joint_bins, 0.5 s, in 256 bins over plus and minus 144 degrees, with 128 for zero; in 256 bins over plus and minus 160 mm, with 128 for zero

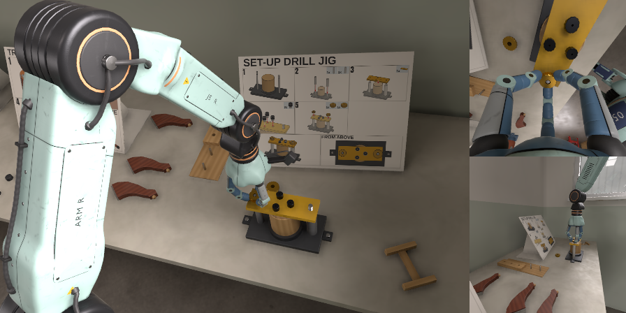R joints 18 24 119 5 29 168, 387 -129 127, 1 0 -100, -99 17 -1, 22, tips 0 -19 146, 16 10 146, -16 10 146. Torso joints 268. Base. Camera -102 -388 904, 57 33 -75, 32 -93 -17

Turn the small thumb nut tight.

128 128 128 128 128 121 48 128 120 130 139 133 132 118 133 132 128 128 128 128
